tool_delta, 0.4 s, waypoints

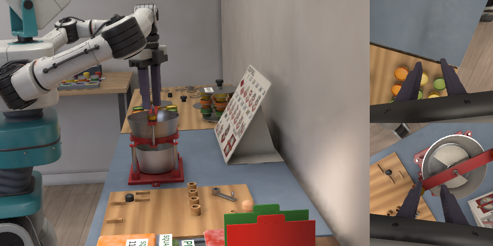R -113 330 1488, 0 100 0, 54 -1 84, 40. L -160 394 1993, 1 100 0, -89 1 -45, 40. Base. Camera 571, -1 26 97, 100 4 0

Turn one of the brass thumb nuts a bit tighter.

R482475505500501443500 L500500500 B500500500
